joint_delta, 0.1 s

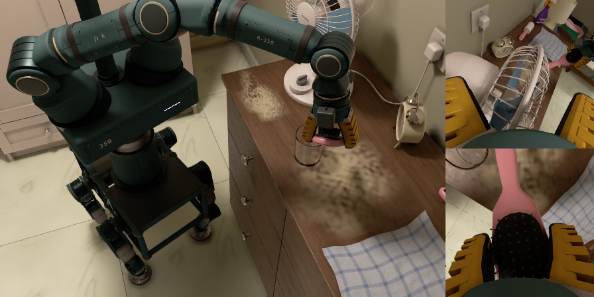R joints -53 75 -43 43 19 73 90, 627 216 221, 19 -2 -98, 86 49 16, 60. L joints 60 -21 -7 122 57 57 89, 304 495 390, 84 -5 -54, 9 -97 23, 87. Torso joints 95. Camera 972 -323 926, -51 38 -77, 62 78 -3

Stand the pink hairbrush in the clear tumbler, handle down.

R471493491504456530439481 L500500501500500499500501
